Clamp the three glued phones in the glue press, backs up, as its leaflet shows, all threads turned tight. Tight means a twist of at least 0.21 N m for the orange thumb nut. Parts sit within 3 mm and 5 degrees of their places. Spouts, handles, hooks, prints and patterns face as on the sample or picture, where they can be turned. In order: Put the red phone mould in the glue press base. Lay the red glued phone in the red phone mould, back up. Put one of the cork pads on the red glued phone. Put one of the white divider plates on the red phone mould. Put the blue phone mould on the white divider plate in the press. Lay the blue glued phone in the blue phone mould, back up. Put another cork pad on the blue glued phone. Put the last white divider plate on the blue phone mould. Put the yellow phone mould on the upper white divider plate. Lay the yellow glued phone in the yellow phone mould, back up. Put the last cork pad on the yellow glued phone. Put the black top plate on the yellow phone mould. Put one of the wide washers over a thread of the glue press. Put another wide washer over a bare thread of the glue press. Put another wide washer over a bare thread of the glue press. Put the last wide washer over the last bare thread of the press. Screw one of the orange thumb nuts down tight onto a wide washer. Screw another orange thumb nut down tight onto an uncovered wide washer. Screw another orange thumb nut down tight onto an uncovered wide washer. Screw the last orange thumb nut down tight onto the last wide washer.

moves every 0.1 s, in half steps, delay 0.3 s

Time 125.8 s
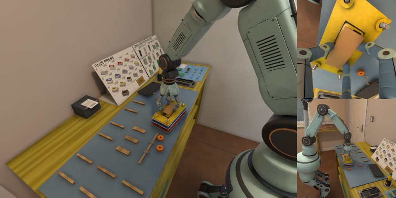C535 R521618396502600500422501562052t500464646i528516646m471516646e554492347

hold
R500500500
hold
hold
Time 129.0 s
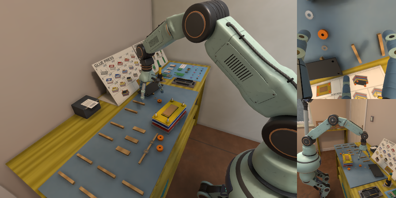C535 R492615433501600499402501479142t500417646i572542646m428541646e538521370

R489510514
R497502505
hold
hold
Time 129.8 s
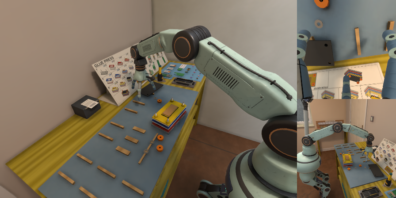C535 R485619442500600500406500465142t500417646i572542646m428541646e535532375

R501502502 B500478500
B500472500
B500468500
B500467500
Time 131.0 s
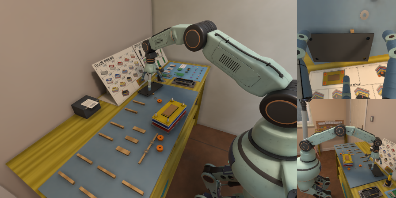C535 R500619469500600500406500465142t500417646i572542646m428541646e550532402

hold
hold
hold
hold
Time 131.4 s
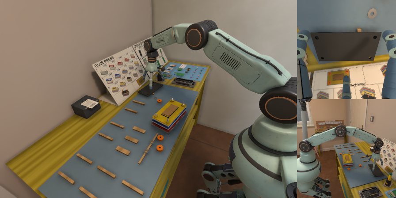C535 R502619472500600500406500465142t500417646i572542646m428541646e552532406

R500514502
R501528502
R501538504500498500500
R501540504
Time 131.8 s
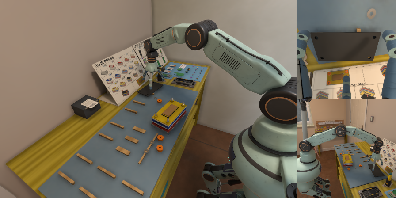C535 R502620472500600500406500465142t500417646i572542646m428541646e552532406

R501542502
R500538500
R500532500
R500524500
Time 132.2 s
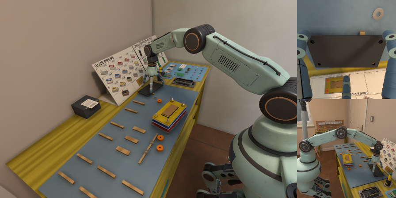C535 R502628473500600500407500465142t500417646i572542646m428541646e551536407

R500512500
hold
hold
Rt500506500i495497500m506497500
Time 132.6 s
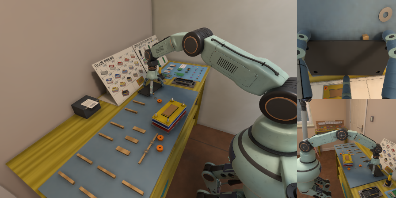C535 R502634473500600500406500465142t500417646i572542646m428541646e550539408

Rt500513500i490494500m511494500
Rt500512500i490494500m511494500
Rt500502501i497498502m503499502
Rt500502502i494497503m508495504
Rt500504503i491497504m511493505
Rt500506502i490496502m512492503
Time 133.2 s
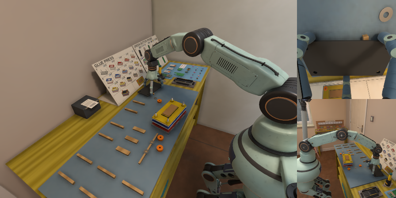C535 R502634473500600500406500465133t500427646i564536646m435538646e550539408

Rt500507501
Ri491498501m512493502
Ri492499501m511494502
Ri492500501
hold
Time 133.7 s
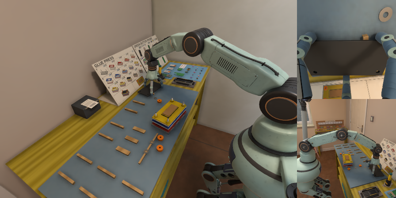C535 R502634473500600500406500465130t500428648i562534648m435537647e550539408

Rm512493503
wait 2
R500480500t499504501i492500502
R501460496
R509446471
R520444443
R525450420t500505501i492496501m512494503
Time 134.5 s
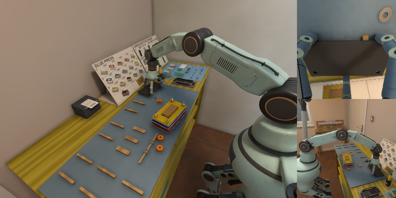C535 R502633473500600500406500465130t500428648i562535648m434537647e551539408

R530460406499498498500
R531466403
R531468401i492498501
R532470399i492500502m512493503
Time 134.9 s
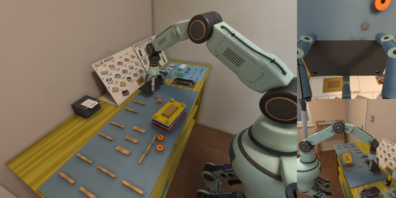C535 R506622462500600500406500465130t500428648i562535648m434537647e554521400

R532472399
R531472401
R531472401i492500501
R531472401
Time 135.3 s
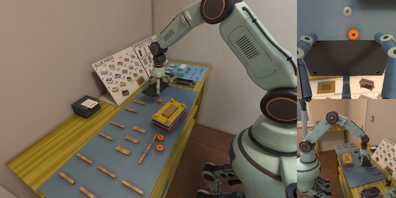C535 R512615440501600500407501464128t500429648i561533648m434537647e559503386

R531472401500500502500
R531478403
R531484404
R526500416
